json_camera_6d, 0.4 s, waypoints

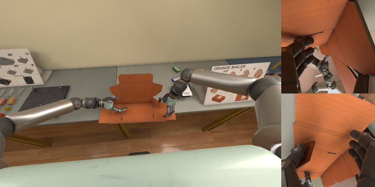R 161 113 748, -28 67 69, 45 72 -52, 93, tips 0 -57 145, 23 54 147, 0 54 147, -23 54 147. L -128 76 765, 85 7 53, -9 -96 28, 60, tips 0 40 145, 23 -38 146, 0 -38 147, -23 -38 147. Base. Head -5 54. Camera 712, 0 -58 -81
{"right": {"position": [0.161, 0.113, 0.748], "rotation": [0.848, -0.166, 0.503, 0.452, 0.722, -0.524], "gripper": 0.093, "thumb": [0.000, -0.057, 0.145], "index": [0.023, 0.054, 0.147], "middle": [0.000, 0.054, 0.147], "ring": [-0.023, 0.054, 0.147]}, "left": {"position": [-0.128, 0.076, 0.765], "rotation": [-0.526, 0.284, 0.802, -0.093, -0.956, 0.278], "gripper": 0.060, "thumb": [0.000, 0.040, 0.145], "index": [0.023, -0.038, 0.146], "middle": [0.000, -0.038, 0.147], "ring": [-0.023, -0.038, 0.147]}, "base": [0.000, 0.000, 0.000], "head": [-0.080, 0.948]}

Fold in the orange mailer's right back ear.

{"right": {"position": [0.130, 0.119, 0.742], "rotation": [0.671, -0.349, 0.654, 0.709, 0.558, -0.431], "gripper": 0.091, "thumb": [0.000, -0.055, 0.144], "index": [0.023, 0.054, 0.147], "middle": [0.000, 0.053, 0.147], "ring": [-0.023, 0.053, 0.146]}, "left": {"position": [-0.129, 0.088, 0.775], "rotation": [-0.536, 0.275, 0.798, -0.093, -0.959, 0.268], "gripper": 0.059, "thumb": [0.000, 0.039, 0.145], "index": [0.023, -0.058, 0.147], "middle": [0.000, -0.037, 0.147], "ring": [-0.023, -0.037, 0.147]}, "base": [0.000, 0.000, 0.000], "head": [-0.081, 0.948]}
